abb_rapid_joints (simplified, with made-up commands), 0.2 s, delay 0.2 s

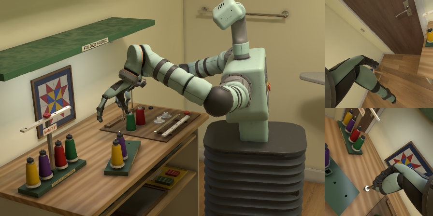R joints 66 36 -44 100 74 -105 82, 563 -72 197, 0 0 -100, 98 21 0, 0, tips 14 34 104, 18 43 104, 3 45 106. L joints -9 103 42 104 114 -115 97, 409 523 394, 0 0 -100, -71 -71 0, 81, tips 13 10 103, 18 -89 104, 3 -90 105. Torso joints 246. Base. Camera -64 1917 948, 21 -92 -34, -98 -21 -3
T_ROB_R: MoveAbsJ [66.3,36.2,-44.1,99.8,73.9,-104.7,82.2], v10, fine, tool0;
T_ROB_R: g_MoveTo 0.0;
T_ROB_R: Set_thumb [13.7,33.7,103.9];
T_ROB_R: Set_index [18.2,42.7,104.4];
T_ROB_R: Set_middle [3.2,45.3,105.6];
T_ROB_L: MoveAbsJ [-9.0,102.5,42.0,103.8,114.0,-114.7,96.8], v10, fine, tool0;
T_ROB_L: g_MoveTo 80.6;
T_ROB_L: Set_thumb [12.7,10.3,103.3];
T_ROB_L: Set_index [17.8,-89.0,104.3];
T_ROB_L: Set_middle [3.5,-89.5,105.2];
Set_torso [245.7];
Set_base [0.0,0.0,0.0];

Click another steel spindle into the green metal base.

T_ROB_R: MoveAbsJ [65.6,26.8,-49.7,96.4,66.3,-97.7,76.8], v300, fine, tool0;
T_ROB_R: Set_thumb [13.4,40.1,101.8];
T_ROB_R: Set_index [17.8,40.5,103.6];
T_ROB_R: Set_middle [3.8,40.9,103.4];
T_ROB_L: MoveAbsJ [-9.0,102.6,42.0,103.9,114.1,-114.8,97.0], v10, fine, tool0;
Set_base [-0.1,0.0,0.0];
